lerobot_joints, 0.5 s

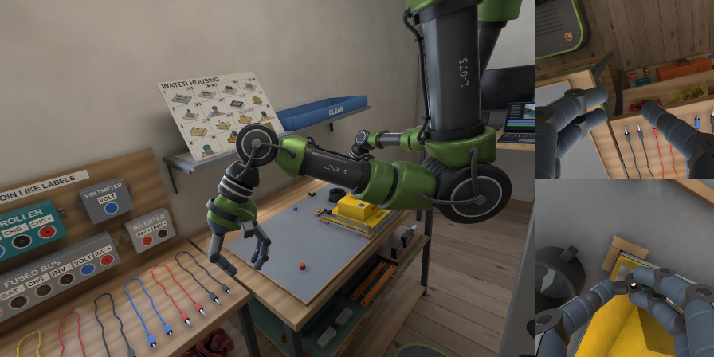R joints 17 6 76 30 -60 123, 518 -314 69, -7 -3 -100, -86 -50 7, 12, tips 0 -16 145, 12 16 146, -12 10 147. L joints 41 -16 131 -20 -79 -153, 298 458 263, -1 1 -100, 33 94 1, 32, tips 0 25 145, 12 -24 147, -12 -24 147. Torso joints 807. Base. Camera -73 654 586, 74 -58 -35, -65 -74 -16
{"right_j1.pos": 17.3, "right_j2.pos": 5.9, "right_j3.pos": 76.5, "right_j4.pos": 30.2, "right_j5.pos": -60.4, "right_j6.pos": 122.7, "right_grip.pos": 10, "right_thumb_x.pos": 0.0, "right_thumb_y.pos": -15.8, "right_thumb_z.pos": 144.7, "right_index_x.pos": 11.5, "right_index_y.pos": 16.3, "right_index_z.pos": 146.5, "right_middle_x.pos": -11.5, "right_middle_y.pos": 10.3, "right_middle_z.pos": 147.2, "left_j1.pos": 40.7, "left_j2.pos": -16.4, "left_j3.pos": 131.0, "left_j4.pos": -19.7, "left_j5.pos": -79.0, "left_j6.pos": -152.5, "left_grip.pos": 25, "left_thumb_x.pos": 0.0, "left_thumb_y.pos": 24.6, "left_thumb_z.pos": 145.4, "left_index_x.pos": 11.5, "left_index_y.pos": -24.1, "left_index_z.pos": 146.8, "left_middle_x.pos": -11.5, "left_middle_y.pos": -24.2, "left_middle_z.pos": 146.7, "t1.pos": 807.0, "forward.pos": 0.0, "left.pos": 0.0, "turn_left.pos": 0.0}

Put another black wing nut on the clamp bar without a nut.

{"right_j1.pos": 17.4, "right_j2.pos": 5.9, "right_j3.pos": 76.5, "right_j4.pos": 30.2, "right_j5.pos": -60.3, "right_j6.pos": 122.6, "right_grip.pos": 27, "right_thumb_x.pos": 0.0, "right_thumb_y.pos": -25.4, "right_thumb_z.pos": 145.4, "right_index_x.pos": 11.5, "right_index_y.pos": 25.9, "right_index_z.pos": 146.2, "right_middle_x.pos": -11.5, "right_middle_y.pos": 27.1, "right_middle_z.pos": 145.8, "left_j1.pos": 40.7, "left_j2.pos": -16.4, "left_j3.pos": 131.0, "left_j4.pos": -19.7, "left_j5.pos": -79.0, "left_j6.pos": -152.5, "left_grip.pos": 25, "left_thumb_x.pos": 0.0, "left_thumb_y.pos": 24.8, "left_thumb_z.pos": 145.5, "left_index_x.pos": 11.5, "left_index_y.pos": -24.0, "left_index_z.pos": 146.9, "left_middle_x.pos": -11.5, "left_middle_y.pos": -24.1, "left_middle_z.pos": 146.7, "t1.pos": 807.0, "forward.pos": 0.1, "left.pos": 0.0, "turn_left.pos": 0.0}
